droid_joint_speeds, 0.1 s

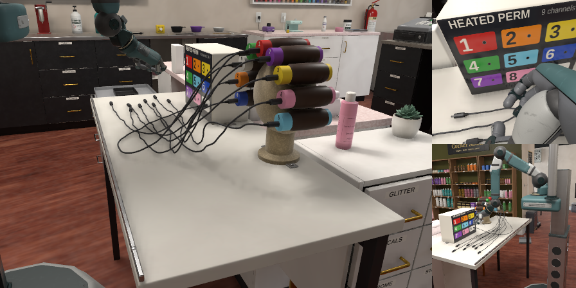R joints -23 49 129 -43 67, 503 227 147, 15 67 -73, 88 -43 -21, 14, tips 18 27 106, 17 67 108, 6 44 74. Torso joints 787. Camera 254 -1036 370, 34 87 -36, 93 -36 2

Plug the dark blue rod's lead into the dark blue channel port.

[-0.32, 0.24, -0.22, -0.16, -0.44, 0.86, 0.000, 0.000, 0.000, 0.000, 0.000, 0.000, 0.000, 0.000, 0.000, 0.000]
